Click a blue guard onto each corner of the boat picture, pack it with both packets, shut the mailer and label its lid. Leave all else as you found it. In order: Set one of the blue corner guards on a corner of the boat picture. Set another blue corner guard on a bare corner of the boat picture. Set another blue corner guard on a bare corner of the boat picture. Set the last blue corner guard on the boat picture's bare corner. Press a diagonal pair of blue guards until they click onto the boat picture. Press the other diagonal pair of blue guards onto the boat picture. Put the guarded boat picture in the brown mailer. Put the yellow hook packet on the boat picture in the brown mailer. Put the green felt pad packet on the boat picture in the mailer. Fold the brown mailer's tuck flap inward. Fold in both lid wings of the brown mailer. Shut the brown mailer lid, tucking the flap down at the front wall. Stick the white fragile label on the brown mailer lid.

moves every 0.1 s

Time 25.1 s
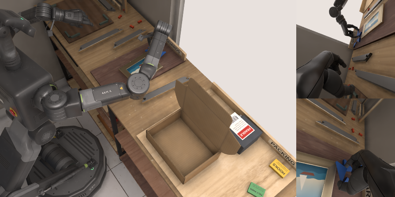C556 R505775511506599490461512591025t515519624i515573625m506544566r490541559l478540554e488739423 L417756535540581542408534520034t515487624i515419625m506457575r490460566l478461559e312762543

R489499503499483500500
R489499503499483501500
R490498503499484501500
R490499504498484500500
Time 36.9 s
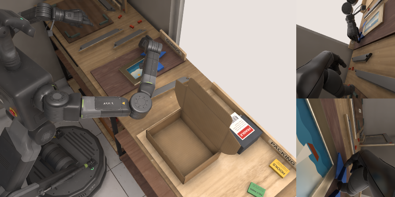C556 R503783519540579548423500564027t515518624i515575626m506543574r490540566l479539560e490751407 L418756535540581542408534520034t515487624i515419625m506457575r490460566l478461559e312762543

Ri500494500
Rt499500500i500498500
Rt500505500i501495499m500500499r500500498l500500499
R499498499t500506499m500500497r500500497l501500497
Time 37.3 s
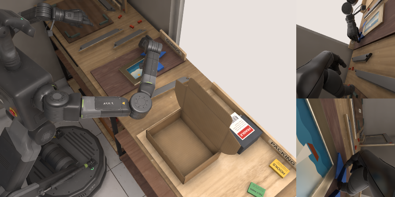C556 R503783519540579548423500564026t515518624i515573626m506543574r490540566l479539559e490751407 L417756535540581542408534520034t515487624i515419625m506457575r490460566l478461559e312762543

R499490499t501508499i501493499
R498481496m500500497r500500497l501500497
R493478484501501501500m500500497r500500497
R487483469t500506499i500493499m500500497l500501498
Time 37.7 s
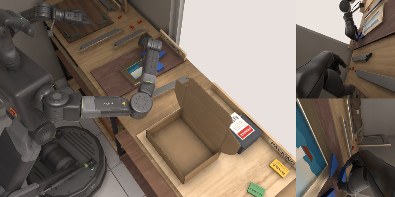C556 R502777517539579548424499565024t515519624i515572626m506544570r490540562l479539556e491749405 L417756536540581542408535520034t515487624i515419625m506457575r490460566l478461559e312762543

R483490458502502502500m500500497r500501498
R481496452502503502500e500495447
R481499449503503503500m500501498l500501499e496493444
R480500449502503503500r499501499e492492443
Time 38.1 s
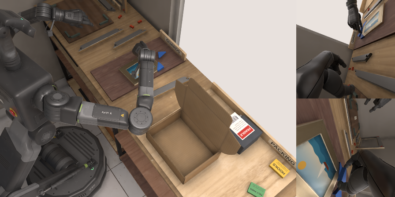C556 R495775498539578549426495567025t515519624i515572626m506544567r490541560l479540554e491747384 L418756535540581542408535520034t515487624i515419625m506457575r490460566l478461559e312762543

R480500450502503503500e488491444
R480500450502503503500e485486446
R480499451502503503500
R480500450502503503500
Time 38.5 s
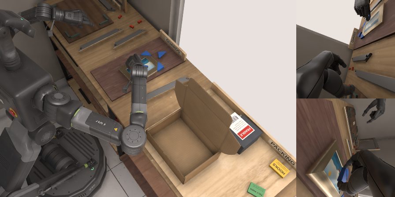C556 R487775477539578549430490570025t515519624i515572626m506545566r490541560l478541554e485741361 L418756535540581542408534520034t515487624i515419625m506457575r490460566l478461559e312762543

R480499450503503502500
R481499453502502502500
R487499470501501502500
hold
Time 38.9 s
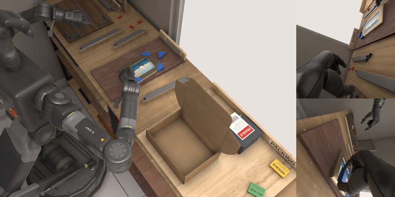C556 R480775459538577551432486572025t515519624i515572626m506545566r490541560l478541554e474731343 L417756535540581542408535520034t515487624i515419625m506457575r490460566l478461559e312762543

R500500500
hold
hold
R498508500503502496500
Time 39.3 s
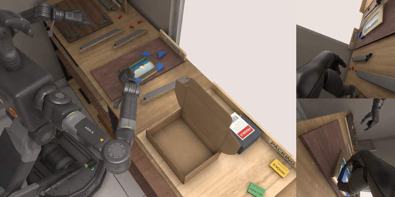C556 R480775460538578551432486572025t515519624i515572626m506545566r490541560l478541554e474731343 L418756535540581542408534520034t515487624i515419625m506457575r490460566l478461559e312762543

R497515501506503493500
R496516500506502495500
R497511500
R499506502
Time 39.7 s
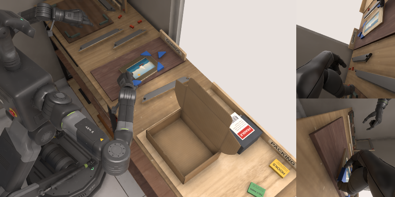C556 R479781460544571555434485573025t515519624i515572626m506545566r490541560l478541554e473730342 L417756535540581542408534520034t515487624i515419625m506457575r490460566l478461559e312762543

R500502504t501505499i501495499
R500500504t500502500i500498500
Rt500499500i500501500
Rt500499500i500502500
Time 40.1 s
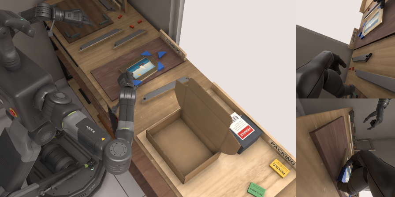C556 R480781461544572555434485573026t515518624i515573626m506545566r490541560l478541554e474731343 L418756535540581542408534520034t515487624i515419625m506457575r490460566l478461559e312762543

Rt500498500i500502500
Rt500497500i500502500
Rt500497500i500503500
Rt500499500i500504500m500499504r500500502l500499502
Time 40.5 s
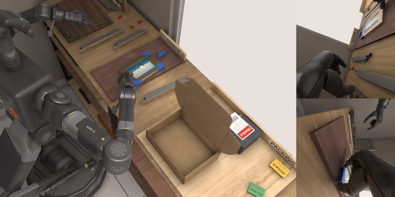C556 R480781461544572555434485573030t515515624i515575626m506545566r490541560l478541554e474731343 L418756535540581542408534520034t515487624i515419625m506457575r490460566l478461559e312762543

Rt500501500m500499505r500499505l501498503
Rt500501500i500501500m500500506
R499498500m500500504r500499503l501499503
R499491500m500500503r500500502l500500502
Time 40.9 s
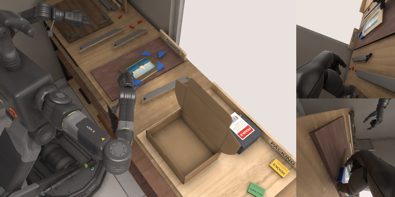C556 R480781461544572555434485573031t515516624i515578626m506544572r490540564l479539557e474731343 L418756535540581542408534520034t515487624i515419625m506457575r490460566l478461559e312762543

R500483502500501500500t500498500i500502500r500500502
R504475512499504502500t500497500i500503500l500500501
R508471524498508503500
R513476537497512503500
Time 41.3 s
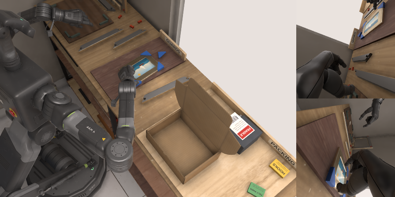C556 R481773465545573551438484577034t515513624i515580626m506544574r490540566l478539559e476734346 L417756535540581543408534520034t515487624i515419625m506457575r490460566l478461559e312762543

R517483546495515502500
R521489552493516499500e533526569
R522492555491516496500
R522494552491516495500
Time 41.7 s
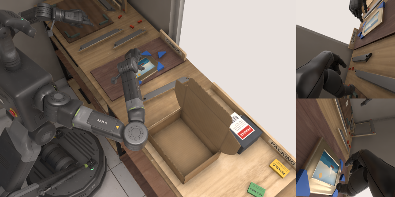C556 R490768485554577534456492589035t515513624i515581626m506544574r490540566l478539559e489744373 L418756535540581542408534520034t515487624i515419625m506457575r490460566l478461559e312762543

R523498548492517496500
R528503541495518498500
R533507537498519499500
R536511532499519501500
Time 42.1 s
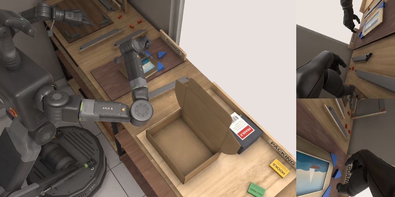C556 R502769502562578513479501598035t515513624i515581626m506544574r490540566l478539559e492748398 L418756535540581542408534520034t515487624i515419625m506457575r490460566l478461559e312762543

R535511529500518501500
R522507518500511501500
R508503506
hold
